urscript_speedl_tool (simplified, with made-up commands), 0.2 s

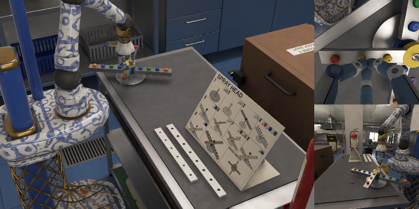R -157 1062 1683, -1 100 3, 60 -2 80, 0, tips 0 -7 147, 6 3 148, -6 3 148. Base. Camera 1206, 0 61 79, 100 0 0

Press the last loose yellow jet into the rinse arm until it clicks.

speedl(in_tool([-0.019, -0.031, 0.060, 0.00, 0.00, 0.00]), a=5)
rq_move(255)
set_thumb([0.000, 0.000, 0.000])
set_index([0.000, 0.000, 0.000])
set_middle([0.000, 0.000, 0.000])
set_base([0.000, 0.000, 0.00])
